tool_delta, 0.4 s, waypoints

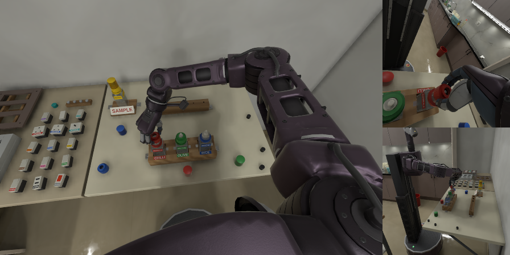R -126 498 277, 0 100 0, -59 0 -81, 29, tips 12 17 105, 20 58 105, 5 59 105, -8 36 47, -18 34 43. Base. Head -19 58. Camera 655, 0 84 54, 100 0 0

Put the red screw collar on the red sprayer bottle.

R499501509500500500485t501518496i499492498m500490497r500499501l500500500 E501500
